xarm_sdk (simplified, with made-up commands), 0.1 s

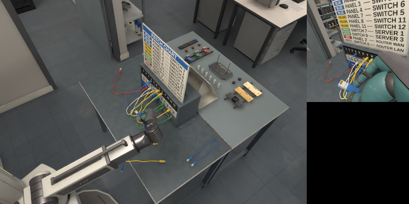R 634 -61 380, -12 75 -65, 99 16 -1, 0, tips 18 36 123, 16 59 122, 7 32 69, -8 28 64, -17 31 56. Base. Camera 185 -559 1400, 44 40 -80, 67 -75 0
arm.set_servo_cartesian([633.9, -61.2, 379.8, -179.5, -49.5, 98.8])
arm.set_gripper_position(0)
arm.move_thumb(17.5, 36.3, 122.7)
arm.move_index(16.2, 58.7, 121.6)
arm.move_middle(7.0, 32.4, 69.5)
arm.move_ring(-7.7, 28.3, 63.7)
arm.move_little(-17.0, 31.2, 56.1)
base.move(0.0, 0.0, 0.0)

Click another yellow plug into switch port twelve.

arm.set_servo_cartesian([630.0, -37.0, 338.5, -178.9, -47.4, 98.8])
arm.move_thumb(20.3, 66.5, 107.6)
arm.move_index(22.2, 29.1, 108.7)
arm.move_middle(7.0, 32.4, 69.9)
arm.move_ring(-8.0, 28.4, 62.4)
arm.move_little(-16.0, 31.3, 56.4)
base.move(0.0, -0.1, 0.0)
